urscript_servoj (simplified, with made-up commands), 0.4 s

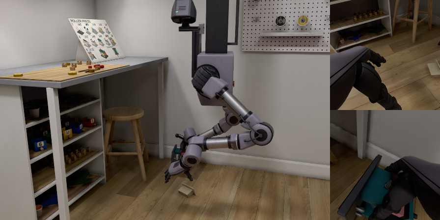R joints -30 11 89 -38 -52 126, 251 -444 140, 34 1 -94, -1 -100 -1, 96, tips 15 -12 123, 26 106 124, 5 106 125, -16 106 122, -39 101 104. L joints -55 14 135 38 -46 -8, 160 198 265, -11 -40 -91, -98 21 3, 96, tips 15 12 123, 26 -105 124, 5 -106 125, -16 -106 122, -40 -102 103. Torso joints 29. Base. Camera -62 1690 998, 19 -95 -24, -98 -19 -1
right: servoj([-0.5199, 0.1998, 1.5469, -0.6596, -0.9016, 2.2042])
right: rq_move(0)
right: set_thumb([0.015, -0.012, 0.123])
right: set_index([0.026, 0.106, 0.124])
right: set_middle([0.005, 0.106, 0.125])
right: set_ring([-0.016, 0.106, 0.122])
right: set_little([-0.039, 0.101, 0.104])
left: servoj([-0.9584, 0.2471, 2.3571, 0.6630, -0.8027, -0.1394])
left: rq_move(0)
left: set_thumb([0.015, 0.012, 0.123])
left: set_index([0.026, -0.105, 0.124])
left: set_middle([0.005, -0.106, 0.125])
left: set_ring([-0.016, -0.106, 0.122])
left: set_little([-0.040, -0.102, 0.103])
set_torso([0.029])
set_base([0.000, 0.000, 0.0000])

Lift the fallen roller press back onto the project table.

right: servoj([-0.5090, 0.1905, 1.5328, -0.6622, -0.9115, 2.1883])
right: set_ring([-0.016, 0.105, 0.122])
right: set_little([-0.040, 0.100, 0.104])
left: servoj([-0.9590, 0.2524, 2.3569, 0.6638, -0.7998, -0.1357])
set_base([0.000, 0.000, 0.0001])
